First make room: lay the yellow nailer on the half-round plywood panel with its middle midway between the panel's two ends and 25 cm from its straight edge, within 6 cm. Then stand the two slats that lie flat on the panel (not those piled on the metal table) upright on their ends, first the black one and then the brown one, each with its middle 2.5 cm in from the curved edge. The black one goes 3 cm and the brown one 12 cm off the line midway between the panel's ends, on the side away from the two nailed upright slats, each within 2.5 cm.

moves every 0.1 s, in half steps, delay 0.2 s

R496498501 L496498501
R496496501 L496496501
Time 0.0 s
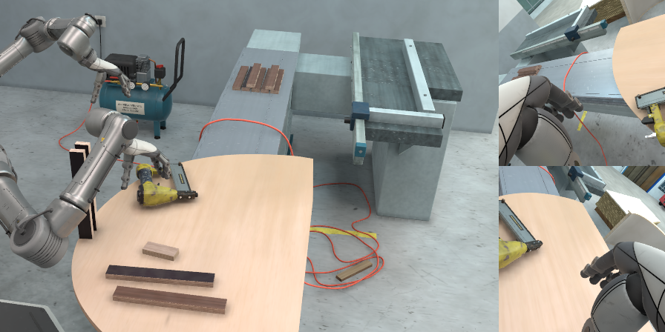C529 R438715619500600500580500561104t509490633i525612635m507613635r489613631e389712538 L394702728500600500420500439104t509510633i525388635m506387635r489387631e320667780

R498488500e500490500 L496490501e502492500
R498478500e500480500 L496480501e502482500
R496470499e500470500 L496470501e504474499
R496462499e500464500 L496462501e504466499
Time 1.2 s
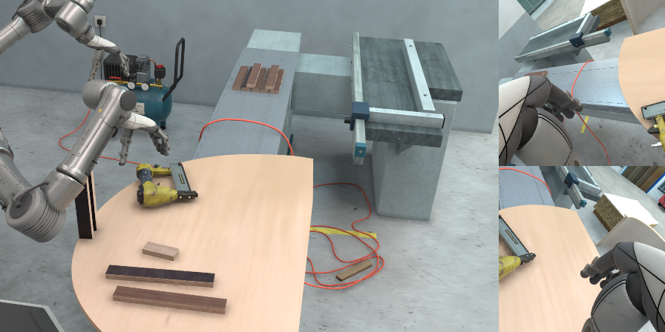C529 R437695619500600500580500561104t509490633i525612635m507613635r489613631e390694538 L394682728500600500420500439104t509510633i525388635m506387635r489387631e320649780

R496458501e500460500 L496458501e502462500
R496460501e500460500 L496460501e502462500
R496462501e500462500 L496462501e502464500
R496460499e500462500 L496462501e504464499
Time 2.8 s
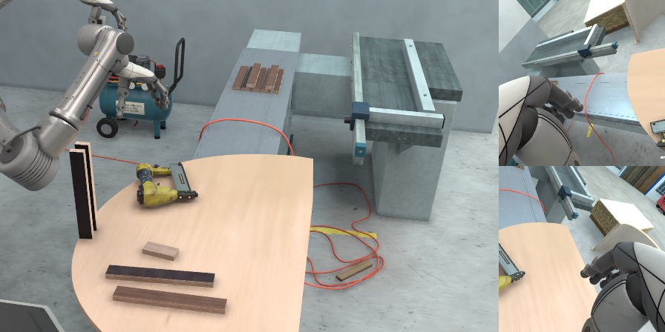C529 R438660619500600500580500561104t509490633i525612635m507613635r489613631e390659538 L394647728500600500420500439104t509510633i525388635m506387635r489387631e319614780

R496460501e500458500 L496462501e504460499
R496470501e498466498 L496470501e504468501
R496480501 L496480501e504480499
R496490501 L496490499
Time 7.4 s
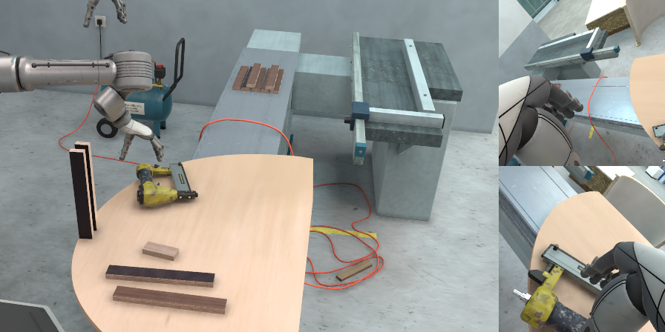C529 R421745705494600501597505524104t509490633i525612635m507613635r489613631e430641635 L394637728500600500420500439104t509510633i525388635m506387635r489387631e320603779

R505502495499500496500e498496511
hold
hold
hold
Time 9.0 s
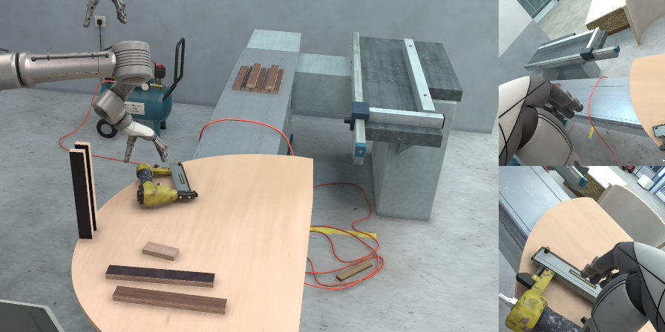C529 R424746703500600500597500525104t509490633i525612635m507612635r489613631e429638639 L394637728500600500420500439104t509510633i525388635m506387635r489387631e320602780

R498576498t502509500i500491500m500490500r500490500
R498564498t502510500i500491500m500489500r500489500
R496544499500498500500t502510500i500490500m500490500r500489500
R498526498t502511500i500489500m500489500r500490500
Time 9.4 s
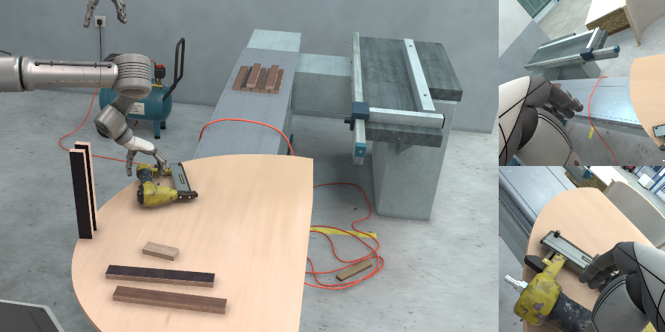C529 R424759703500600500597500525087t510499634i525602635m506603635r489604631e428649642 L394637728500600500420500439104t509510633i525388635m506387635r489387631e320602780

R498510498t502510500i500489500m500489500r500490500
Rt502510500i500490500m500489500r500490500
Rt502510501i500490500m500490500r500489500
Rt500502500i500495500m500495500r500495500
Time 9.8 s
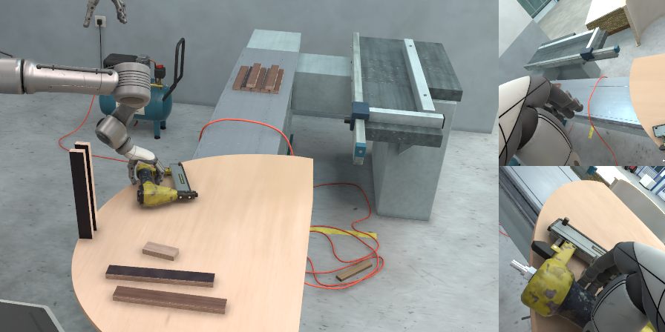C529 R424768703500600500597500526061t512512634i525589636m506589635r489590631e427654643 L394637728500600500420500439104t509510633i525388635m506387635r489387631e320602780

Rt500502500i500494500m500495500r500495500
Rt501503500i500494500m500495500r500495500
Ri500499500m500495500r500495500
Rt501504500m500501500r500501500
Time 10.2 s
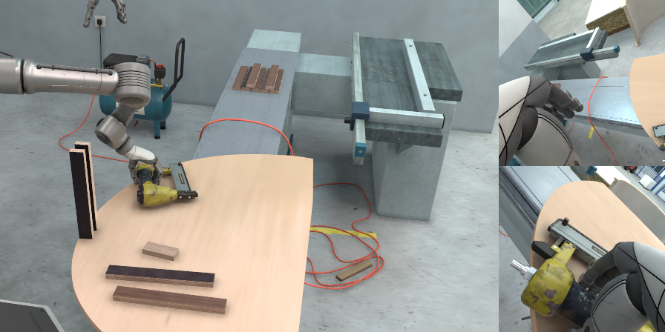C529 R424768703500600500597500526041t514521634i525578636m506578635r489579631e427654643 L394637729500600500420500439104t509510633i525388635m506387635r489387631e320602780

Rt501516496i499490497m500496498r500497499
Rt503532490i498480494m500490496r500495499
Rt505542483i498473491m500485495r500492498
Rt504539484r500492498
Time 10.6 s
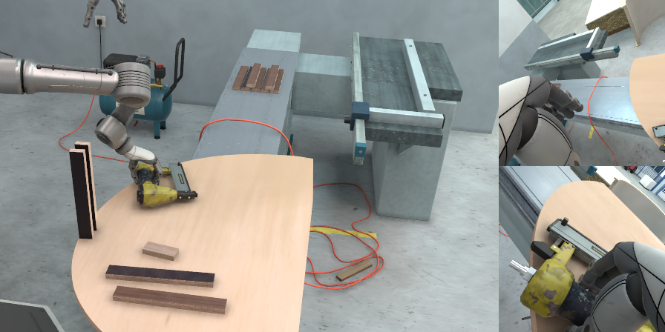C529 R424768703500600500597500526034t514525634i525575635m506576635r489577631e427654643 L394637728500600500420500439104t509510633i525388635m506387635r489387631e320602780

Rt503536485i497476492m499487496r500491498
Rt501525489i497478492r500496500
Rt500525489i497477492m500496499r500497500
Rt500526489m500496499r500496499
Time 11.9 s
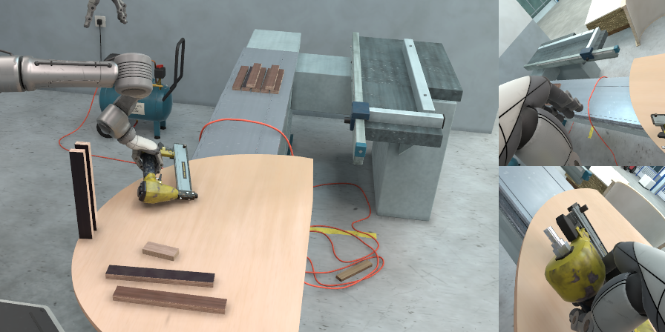C529 R427755701499600501597500525001t518542630i523561632m506559631r489569631e429644638 L394637728500600500420500439104t509510633i525388635m506387635r489387631e320602780

R538422484t496522491i499488496m500497500r500492497e499444464
R539426482t496522490i498484494m500496500r500491496e497448464
R535438483t496523490e495458475
R528450486t495523489
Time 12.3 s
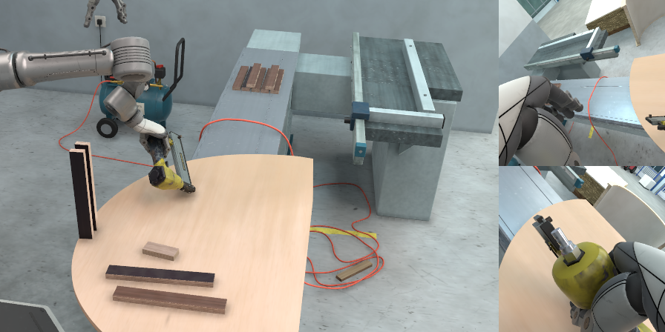C529 R435739699499600501597501525000t518547629i524557632m506556630r489567631e430630629 L394637729500600500421500439104t509510633i525388635m506387635r489387631e320602780

R516462491t495523489i500482492
R507472496t494523489
R502482500t494523489i499485494m500498499
Rt494523489i495492497m500498498r499491496
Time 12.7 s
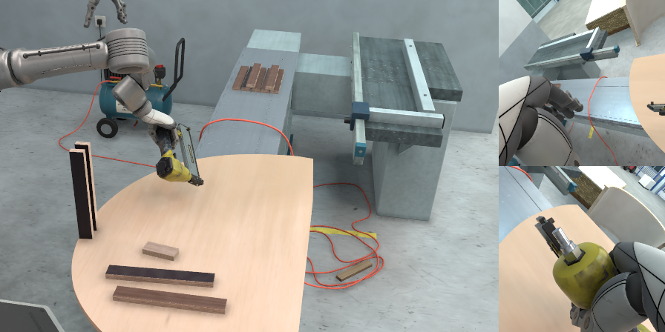C529 R442729695498600501597501525000t518546630i523557633m506554631r490566630e429623622 L394637728500600500420500439104t509510633i525388635m506387635r489387631e320602780

R496492499497500495500t493523489i495493498
Rt493523490i496490496
R496490499497500495500t493522490i496486494
R496490501t493522490m500499500
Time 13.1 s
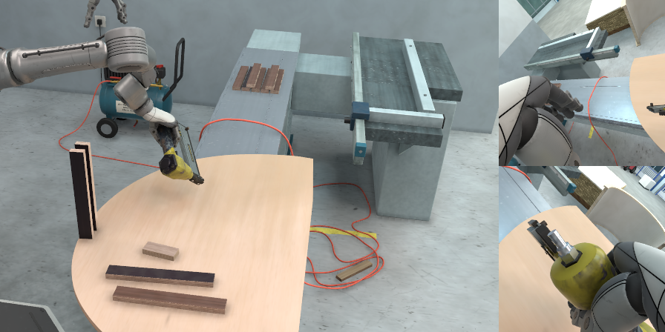C529 R442728695499600501597501526000t518546629i525557633m506553630r490565630e429622621 L394637729500600500420500439104t509510633i525388635m506387635r489387631e320602780

R496490501495500495500t493522490
R504492491t493522490i499485494r500492496
R516490478t493523489i499483493m499497499
R534490458t493523490i498485494
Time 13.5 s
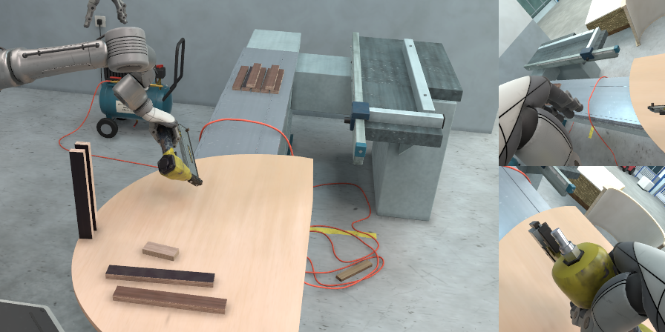C529 R443728695500600500597500526000t518546629i523557633m506554631r489564630e429622622 L394637728500600500420500439104t509510633i525388635m506387635r489387631e320602780

R548490443t493523490i496489496
R557492431t493523490r499491496
R563492428t493523489i497485494
R563490430t493523489e492494451
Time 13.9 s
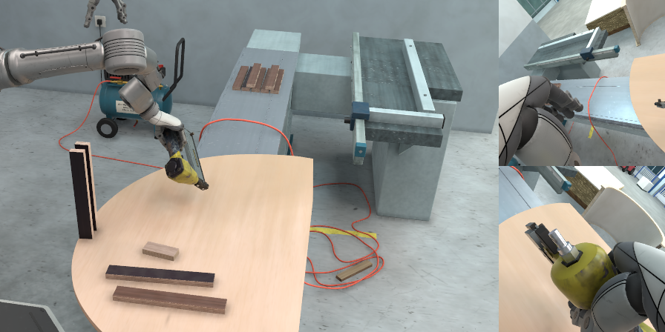C529 R450728687500600499597500526000t518546630i525557633m505553631r490564630e429622613 L394637729500600500420500439104t509510633i525388635m506387635r489387631e320602780

R562490432t493523489m500497498e491494457
R561490430497500495500t493523489i498484493e491500457
R563490428t493523489e492504459
R563490428t493523489i497486494e491502467
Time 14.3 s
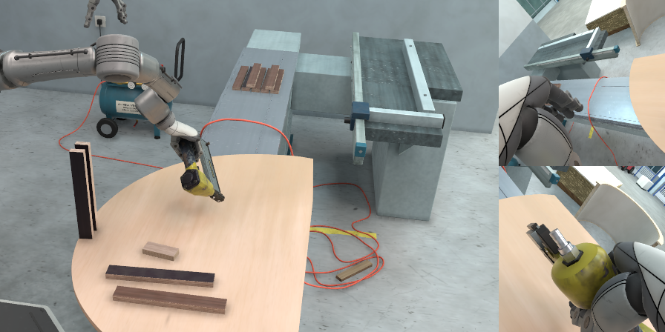C529 R464729672500600500597500526000t518546630i524557633m505553631r489564629e427621600 L394637728500600500420500439104t509510633i525388635m506387635r489387631e320602780

R561490428t494523490i495491497e492502473
R563490428t494523490r499491495e493502477
R563488430t494523489i496488495
R561488430t494523489i497485493
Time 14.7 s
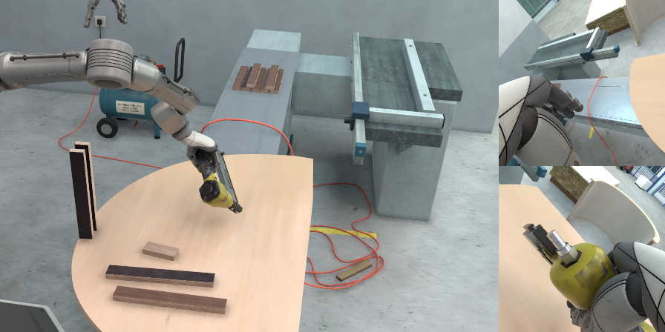C529 R479729656500600499597500526000t518547629i526557633m505552630r490564630e424621590 L394637728500600500420500439104t509510633i525388635m506387635r489387631e319602780

R561490430t493523489m500497498r500492496
R561490428t493523490i497487495
R561492428497500495500t493523489i496489496m500496498
R550506433t493523489
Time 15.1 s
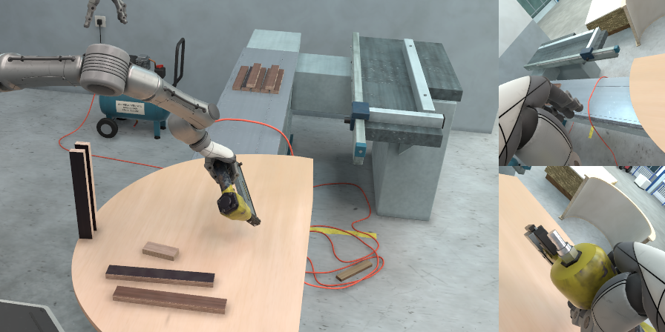C529 R493730641500600499597500526000t518547629i526556633m505552630r489564629e423623585 L394637728500600500420500439104t509510633i525388635m506387635r489387631e319602780

R527522443t493523490i496487495
R484540473t493523490i497485494
R445552503t493523489i498484493
R425554523t493524489e511506522
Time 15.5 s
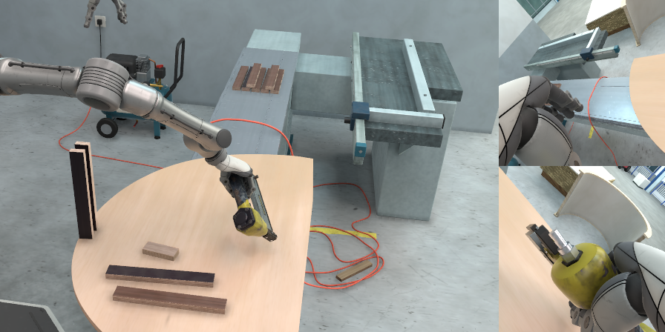C529 R504733627500600499597500525000t518547629i524558634m505552630r489563629e422630580 L394637728500600500420500439104t509510633i525388635m506387635r489387631e319602780

R423560524500500500500t496518492i498488495m500498498r500494497e509524514
R433566520t498506498i497496499m500499500r500499500
R442568514498500500500t500499500i497502501m500501500r500502502
R455560509i498502500r500504502
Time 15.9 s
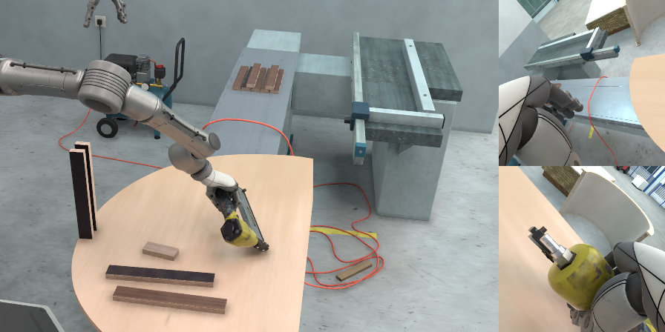C529 R492746629501600500597499525000t518546630i527556633m505551629r489561627e423632582 L394637729500600500421500439104t509510633i525388635m506387635r489387631e319602780

R465554507i499501500m500501500r500503501
R475544507t500502499i500501500m500502500r500503500
R479532506i500501500m500503501r500503500
R484520503t500498500i500506500m500508502r500506500
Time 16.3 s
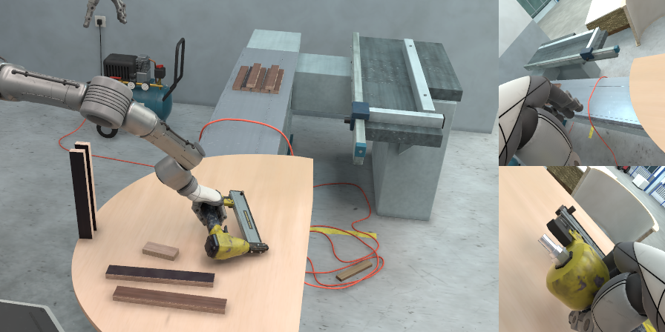C529 R483761631502600500597498525000t517541631i524560634m505552630r489564629e424642582 L394637728500600500420500439104t509510633i525388635m506387635r489387631e320602780

R488510500t498490501i500512500m500516503r500511501
R492502500t497483502i500517500m501514503r500509502
Rt496479502i500519500m501521503r500512501
Rt497479500m502521500r500516500
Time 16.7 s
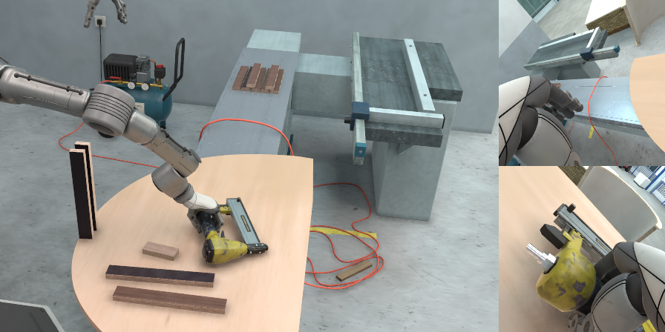C529 R480767632501600499597499525015t516535632i524568634m505563632r489573630e424647583 L394637729500600500421500439104t509510633i525388635m506387635r489387631e319602780

Rt497481499i501508501m501520499r500517500
Rt499495500m500507500r500507500
Rt501504501i500501501m500498501r500499500
Rt501508501m500495501r500496500
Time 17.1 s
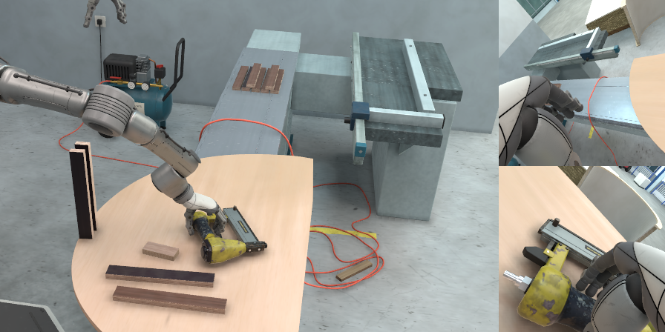C529 R480767632501600499597499525064t512508633i524587635m507591635r489592631e424647583 L394637728500600500420500439104t509510633i525388635m506387635r489387631e319602780

Rm500497500r500496500
R496498501
hold
hold
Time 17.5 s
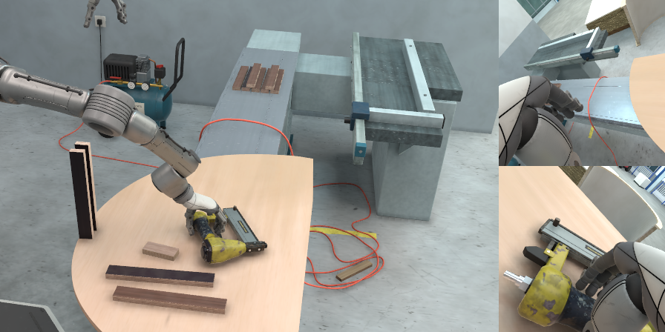C529 R480767632501600499597499525059t512513634i525588636m507588635r489590631e424647583 L394637728500600500420500439104t509510633i525388635m506387635r489387631e320602780

hold
R496486501t500498500i500502500m500502500r500502500
R496472501
R496450499t500499500
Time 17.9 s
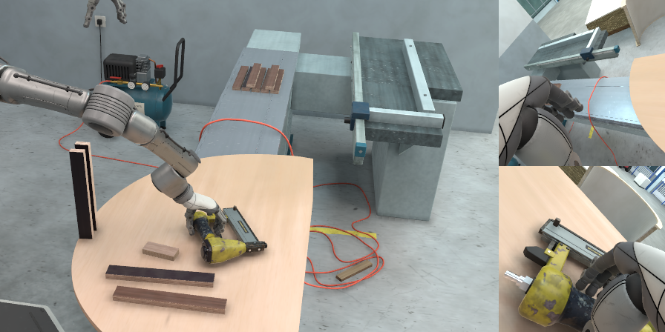C529 R480767632501600499597499525059t512513634i525588636m507588635r489589631e424647583 L394637728500600500420500439104t509510633i525388635m506387635r489387631e320602780

R496432499
R496418501e492440489
R496416501e489442488
R496428501
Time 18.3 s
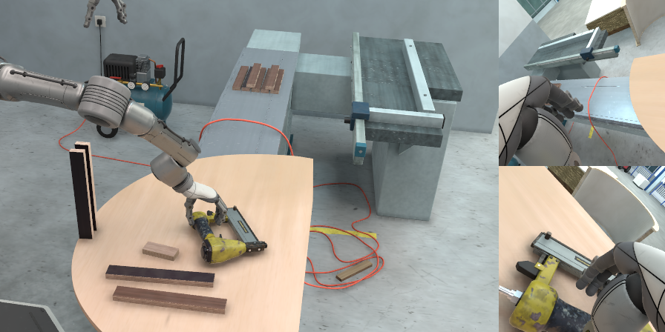C529 R480755632501600499597499525062t512512634i525590636m507590635r489591631e423640580 L394637728500600500420500439104t509510633i525388635m506387635r489387631e320602780

R496444501
R496462501
R498476500
R498488500
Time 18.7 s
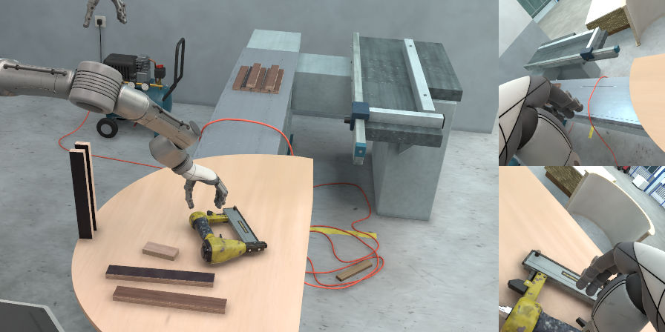C529 R480742632501600499597499525062t512512634i525590636m507590635r489591631e420630576 L394637729500600500420500439104t509510633i525388635m506387635r489387631e320602780

R496494501
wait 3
Rt499497500i499503500m499495498r500499500
Rt499491501i497511501m498480489r499483495
Rt497484500i494517500m499461466r499460476
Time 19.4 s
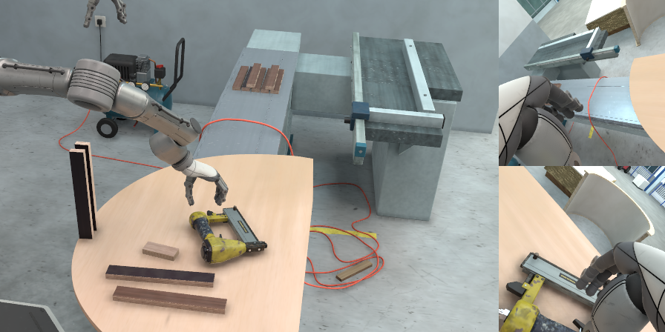C529 R480739632501600499597499525062t512512634i525590636m507590635r489591631e419628574 L394637728500600500420500439104t509510633i525388635m506387635r489387631e320602780

Rt497483499i493516499m501466458r500459455
Rt498488498i495510498m501482462r501475449
Rm501496480
Rm500499491
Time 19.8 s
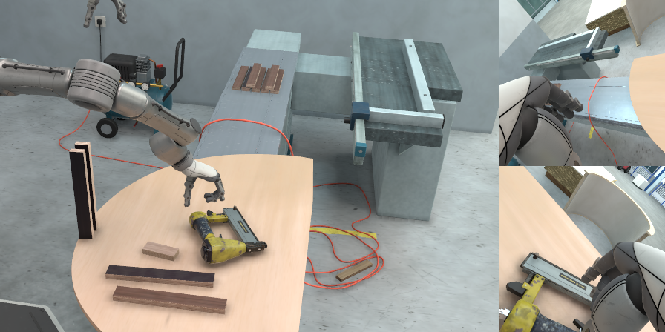C529 R480740632501600499597499525068t510496634i519608636m506551602r488550604e419628574 L394637728500600500420500439104t509510633i525388635m506387635r489387631e320602780

Rm500500497
hold
R496494501t501503501i500495501
R496460501t501507501i500492501
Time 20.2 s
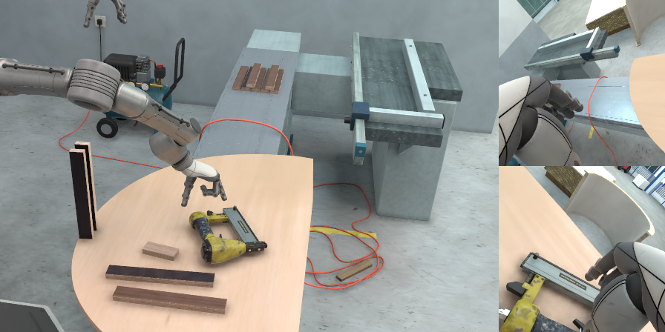C529 R480740632501600499597499525073t509490633i516612634m506547581r489543572e419628574 L394637728500600500420500439104t509510633i525388635m506387635r489387631e320602780

R496418501t502510501i500490501
R494426501t502510500i500490500
Rt502509500i500490500
R498494500t502509500i500490500
